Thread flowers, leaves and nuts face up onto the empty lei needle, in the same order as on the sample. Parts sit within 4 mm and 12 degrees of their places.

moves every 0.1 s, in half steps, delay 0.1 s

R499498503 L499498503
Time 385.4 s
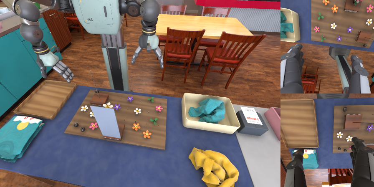C547 R388615389499600500600501490126t500425645i523574647m500574647r477574647e337520439 L510596395500600499400500510126t500576645i523426647m500426647r477426647e545498460

R499494503 L499494503
R499482503e501486497 L499482503e496484495
R497466503e501470497 L499466503e498466495
R497454503e504458498 L497452503e496456495
R497446503e504454500 L498446505e495454498
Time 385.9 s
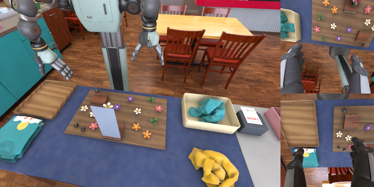C547 R388609389499600500600501490126t500425645i523574647m500574647r477574647e337517439 L510591394499600499400499510126t500576645i523426647m500426647r477426647e545495460

R499450503e504458498 L499450503e494456496
R499456503e504460498 L499454503e495458494
R499464503e503464497 L498462501e497462493
R498460501e503462497 L498460501e497462493
R499458503e503462497 L497458503e498460495
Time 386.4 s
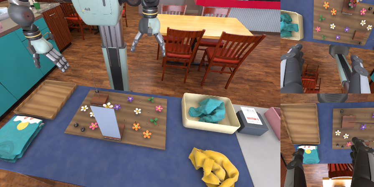C547 R388597389499600500600501490126t500425645i523574647m500574647r477574647e337504439 L510578394499600500400500510126t500576645i523426647m500426647r477426647e545483460

R499458503e503460497 L498458505e498460495
R497468503e502464495 L498466505e498462492
R497482503e502478495 L499482503e498476490
hold
hold
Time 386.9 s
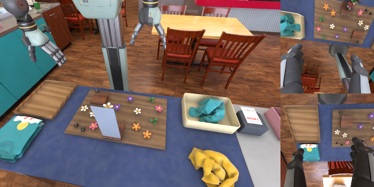C547 R388589390499600500599501490126t500425645i523574647m500574647r477574647e337495439 L510571395499600500400499510126t500576645i523426647m500426647r477426647e545473460

hold
hold
hold
B500502500
B500508500
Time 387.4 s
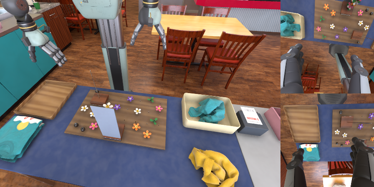C547 R388589389499600500600501490126t500425645i523574647m500574647r477574647e337495439 L510571395499600499400499510126t500576645i523426647m500426647r477426647e545473460

B501517500
B501525500
B501532500
B501539500
B502545500
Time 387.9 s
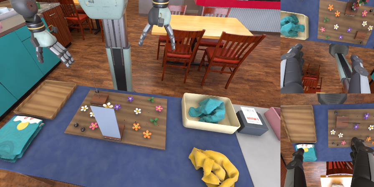C547 R400589388500600500600501490126t500425645i523574647m500574647r477574647e348495438 L522571393500600500400500510126t500576645i523426647m500426647r477426647e555473458

B502550501
B502556501
B502559500
B502560500
B502562500
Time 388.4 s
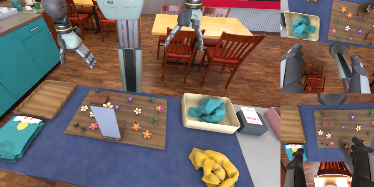C547 R430589383499600500600501490126t500425645i523574647m500574647r477574647e376495433 L553571389500600499400500509126t500576645i523426647m500426647r477426647e584473454

B502562500
B502561500
B502559500
B501556500
B501551501
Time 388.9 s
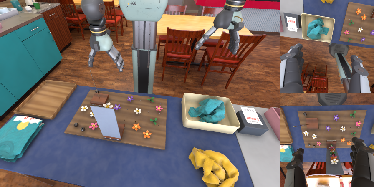C547 R464589379499600500600501490126t500425645i523574647m500574647r477574647e410495429 L587571384499600500400499509126t500576645i523426647m500426647r477426647e618473450

B502548501
B502541500
B501534500
B501528500
B501519500
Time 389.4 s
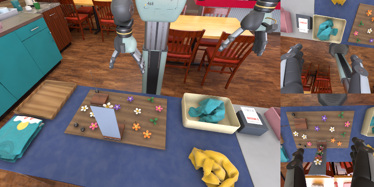C547 R488589376499600500600501490126t500425645i523574647m500574647r477574647e435495426 L610571381499600500400499509126t500576645i523426647m500426647r477426647e642473447

B500511500
hold
hold
hold
hold
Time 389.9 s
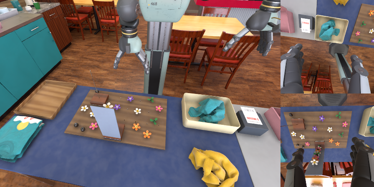C547 R491589375499600500600501490126t500425645i523574647m500574647r477574647e440495425 L613570381500600499400500509126t500576645i523426647m500426647r477426647e648473446

hold
hold
hold
hold
hold
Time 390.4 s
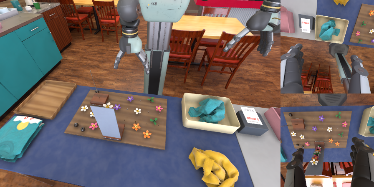C547 R492589375499600500600501490126t500425645i523574647m500574647r477574647e440495425 L614571381499600500400499509126t500576645i523426647m500426647r477426647e648473446

hold
Ri500503499r500503499
Ri500512495r500512495
Ri500518491r500518491
Ri500518490r500518490
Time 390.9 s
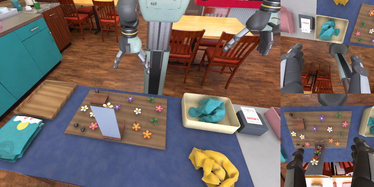C547 R491589375499600500600501490126t500425645i523580644m500574647r477580644e440495425 L614571381499600499400499509126t500576645i523426647m500426647r477426647e648473446

Ri500518487r500518487
Ri500513490r500513490
hold
hold
R486514513t500501500
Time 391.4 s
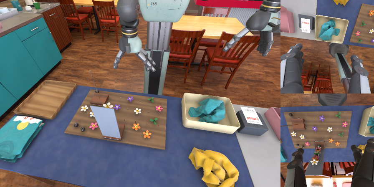C547 R491589375499600500600501490126t500424645i523602630m500574647r477602630e440495425 L614571381499600500400499509126t500576645i523426647m500426647r477426647e648473446

R470532527t500504500m500496500
R456550538t500508500m500493500
R443562544t500510500m500490500
R437568549t500511500m500489500
R439568550498498501500t500509500m500489500e447536524
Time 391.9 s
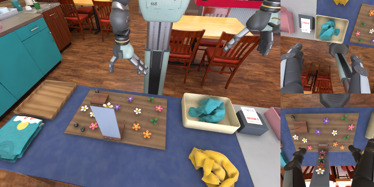C547 R481601383499600500600501490114t500433645i523602629m500565647r477602629e431500428 L614571381499600500400499509126t500576645i523426647m500426647r477426647e648473446

R439568550t500508500m500489500e447534529
R439568550496496500500t500506499m500489499
R438566548491492500500t500506499m500489499e435558545
R434568548488490499500t500506500m500489500e425578561
R431566547485486500500t500507500m500489500e428572573
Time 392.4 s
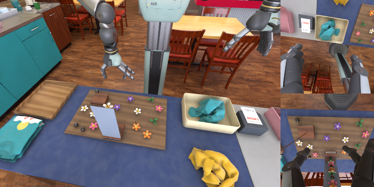C547 R464621396500600496600500495087t500443645i523602629m500548646r477602629e414512438 L614571381499600500400499509126t500576645i523426647m500426647r477426647e648473446

R427566547482482499500t500508500m500489500e431570589
R428564544479478498500t500509500m500488500e435562602
R427566547477478497500t500509500m500488500e441556621 Le495502494
R430564545478478495500t500509500m500489500e453548629
R430564543478476495500t500509500m500495500e467536625
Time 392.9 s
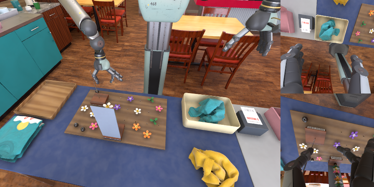C547 R445640408505597478599498514061t500453645i523602629m500532647r477602629e395531465 L613571381500600500400500509126t500576645i523426647m500426647r477426647e648473446

R426566545478476495500t500509500m500495500e481528617
R429564541477478493500t500510500
R429564541479478492500t500511500m500498500
R436558538481478491500t500501500m500498500
R453542528484484494500t500508498i500499501m500487496r500499501
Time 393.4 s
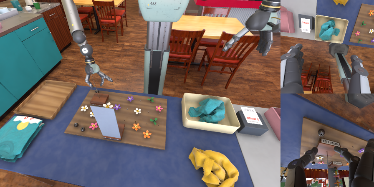C547 R425658418518591462594496535042t500466645i523602629m500526646r477602629e390537493 L613570381500600499400500509126t500576645i523426647m500426647r477426647e648473446

R467530519489488496500t500502499i500500499m500500501r500500499
R484514509495494498500t500506500m500502501
Rt500505500i500500499m500498500r500500499
Rt500503500i500504496m500503500r500504496
Ri500504496r500504496
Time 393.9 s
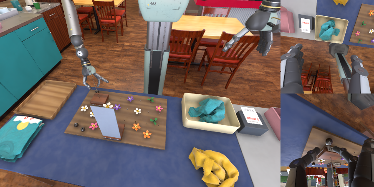C547 R419664421523587457591496542033t500472645i523599633m500522646r477599633e390538495 L613571381500600500400500509126t500576645i523426647m500426647r477426647e648473446

Ri500504496r500504496
Ri500504496r500504496
R503498503i500504496r500504496
Ri500504496r500504496
R503498503
hold
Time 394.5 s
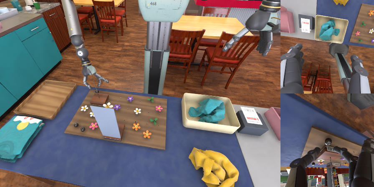C547 R420663421523587457591496542036t500472645i523599633m500525646r477599633e390538495 L613571381500600500400500509126t500576645i523426647m500426647r477426647e648473446

hold
Ri500504496r500504496
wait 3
Ri500504496r500504496
hold
hold
R506510495
R513522490i500504496r500504496
R514526492i500506494r500506494
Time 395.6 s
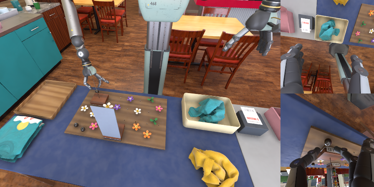C547 R421665421523587457591496542036t500472645i523598633m500525646r477598633e390538494 L613570381500600499400500509126t500576645i523426647m500426647r477426647e648473446

R509524496e504522480
R504522498e503518483
R503516501i500504496r500504496e503514488
R502508499e502508490
hold
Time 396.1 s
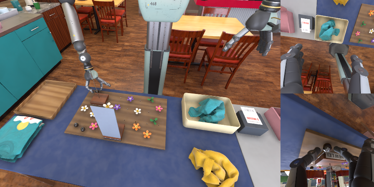C547 R422671419523587457591496542036t500472645i523599632m500525646r477599632e391543489 L613570381500600500400500509126t500576645i523426647m500426647r477426647e648473446

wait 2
Rt500501500i500504496m500499500r500504496
Rt500504500m500496500
hold
Rt500504500m500496500
Rt500504500m500496500
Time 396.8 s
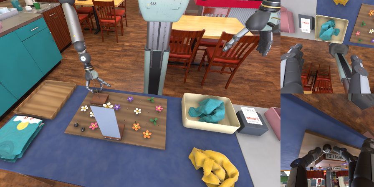C547 R422672419523587457591496542031t500475645i523598633m500523646r477598633e391543488 L613571381500600500400500509126t500576645i523426647m500426647r477426647e648473446

Rt500504500m500496500
Rt500504500m500496500
Rt500504500m500496500
Rt500504500m500496500
Rt500502500i500504497m500496499r500504497
Rt500503499i500501499m500494498r500501499
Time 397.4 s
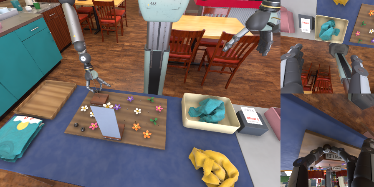C547 R422672419523587457591496542021t500480645i523598633m500518647r477598633e391543488 L613571381500600500400500509126t500576645i523426647m500426647r477426647e648473446

R501498502i500498501r500498501
Rt500505499i500496503m500492498r500496503
Ri500494505m500493498r500494505
Ri500493505r500493505
R501494502
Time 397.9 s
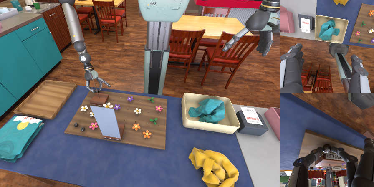C547 R422672419523587457591496542020t500480645i523596634m500517647r477596634e391543488 L613571381500600500400500509126t500576645i523426647m500426647r477426647e648473446

R503480501i500498501r500498501
R502462499i500497502r500497502
R502442499
R503428497
R505416496
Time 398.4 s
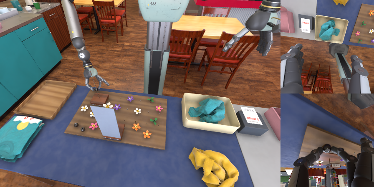C547 R422664419523587457591496542020t500480645i523590639m500517647r477590639e390539493 L613571381500600500400500509126t500576645i523426647m500426647r477426647e648473446

R506402493500502500500
R505396491
R507400492
R507400492
R505400491499502498500
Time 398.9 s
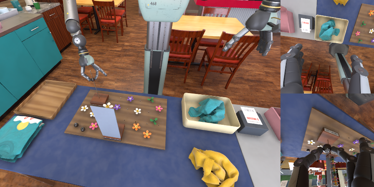C547 R423638417523587457591497541020t500480645i523588640m500517647r477588640e391531508 L613571381500600500400500509126t500576645i523426647m500426647r477426647e648473446

R507400490e506494528
R508398488500502500500e505502520
R513404481
R517410470500502500500
R527432457500504500500
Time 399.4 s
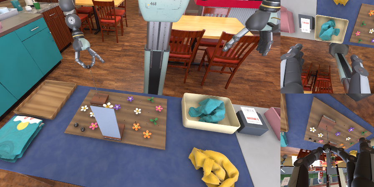C547 R425611413522587456592497539020t500480645i523588640m500517647r477588640e392529516 L613571381500600500400500509126t500576645i523426647m500426647r477426647e648473446

R531456448
R527476453500502500500
R517492466
R513500476
R511504482
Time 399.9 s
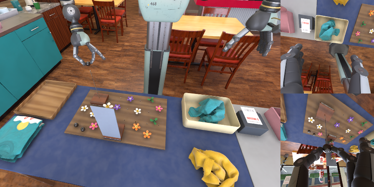C547 R431600401521588456593497537020t500480645i523588640m500517647r477588640e390530503 L613571381500600500400500509126t500576645i523426647m500426647r477426647e648473446

hold
hold
R501498502
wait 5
R499496503
hold
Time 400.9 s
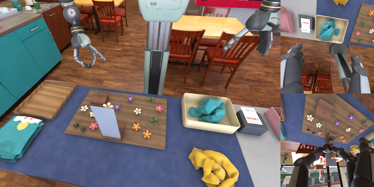C547 R433601399521587456593497537020t500480645i523588640m500517647r477588640e390530499 L613571381500600500400500509126t500576645i523426647m500426647r477426647e648473446

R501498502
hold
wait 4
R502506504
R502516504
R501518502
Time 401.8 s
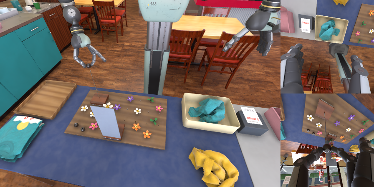C547 R432601399521587456593497537020t500480645i523588640m500517647r477588640e390530499 L613571381500600500400500509126t500576645i523426647m500426647r477426647e648473446

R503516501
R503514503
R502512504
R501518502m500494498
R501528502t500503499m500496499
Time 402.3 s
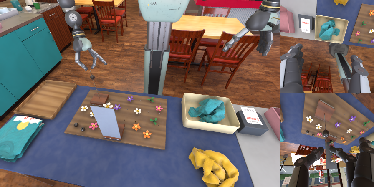C547 R433606399521587456593496537012t500483644i523588640m500512645r477588640e390530499 L613571381500600500400500509126t500576645i523426647m500426647r477426647e648473446

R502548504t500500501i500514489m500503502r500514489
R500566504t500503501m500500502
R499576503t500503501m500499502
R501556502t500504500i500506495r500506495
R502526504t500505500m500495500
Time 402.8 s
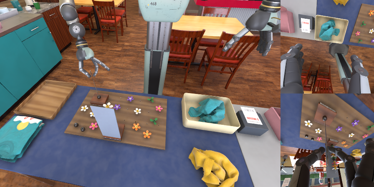C547 R433621399521587456593496537008t500486645i523600631m500511646r477600631e390533496 L613571381500600500400500509126t500576645i523426647m500426647r477426647e648473446

Rt500505500m500495500
R502496504t500505500m500495500
R501498502t500496500m500505500
Rt500492499m500510499
Rt500487499m500515499
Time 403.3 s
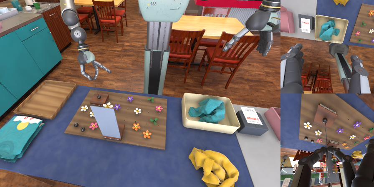C547 R432624399521587456593497537002t500489646i523603629m500508647r477603629e390533495 L613571381500600499400500509126t500576645i523426647m500426647r477426647e648473446

Rt500487499m500514499
Rt500488500m500511500
Rt500493500
hold
hold
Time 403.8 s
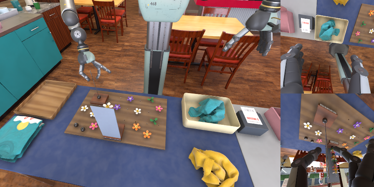C547 R433625399521587456593496537033t500474645i523603629m500525646r477603629e390533495 L613571381500600500400500509126t500576645i523426647m500426647r477426647e648473446

hold
hold
R500484509t500496500m500503500
R498472519t500493500m500507500
R505476540498502501500t500490500m500510500
R520488553496504500500
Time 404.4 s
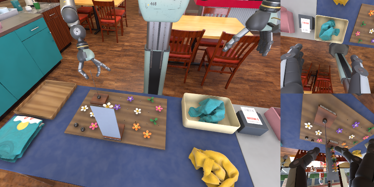C547 R432621401521587456593497537043t500469645i523603629m500530646r477603629e390532498 L613571381500600500400500509126t500576645i523426647m500426647r477426647e648473446

R551510545495508498500t500494500
R583528523493510499500
R595538492493508499500
R593542468
R590544457497502499500
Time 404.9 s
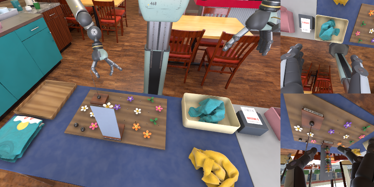C547 R451627407518585450595497530056t500462645i523603629m500536646r477603629e390534497 L613570381500600499400500509126t500576645i523426647m500426647r477426647e648473446

R586542452497502499500
R584540453497502499500e530544387
R587540454497502499500
R584538453
R586540452500502500500
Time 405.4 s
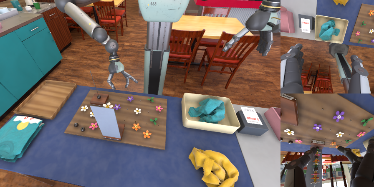C547 R474639393518584448596497529056t500462645i523603629m500536646r477603629e396547467 L613571381500600499400500509126t500576645i523426647m500426647r477426647e648473446

R585540450498504501500
R582540449
R583542451497502499500
R581540452497502499500e576540435
R584540453e583536436
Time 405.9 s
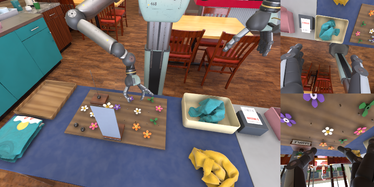C547 R498651378516583447596498526056t500462645i523603629m500536646r477603629e414561444 L614571381500600500400500509126t500576645i523426647m500426647r477426647e648473446

R583538451497502499500e585538446
R584542453e589540455
R579538455497502499500e588534462
R558528467
R538518478
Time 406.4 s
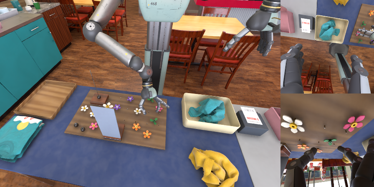C547 R520662365516582445597498525056t500462645i523603629m500536646r477603629e438571430 L614571381499600500400500509126t500576645i523426647m500426647r477426647e648473446

R517508490500500500500
hold
hold
hold
R499498503
